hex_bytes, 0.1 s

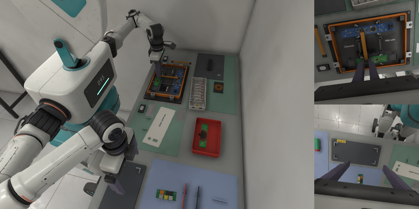R -137 612 255, 1 100 0, 25 -1 97, 128. L -32 690 841, 0 100 -1, -25 0 -97, 15. Base. Camera 1519, -5 75 66, 100 6 0

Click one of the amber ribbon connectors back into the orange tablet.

800800800800800800000800800800800800800C49800800800
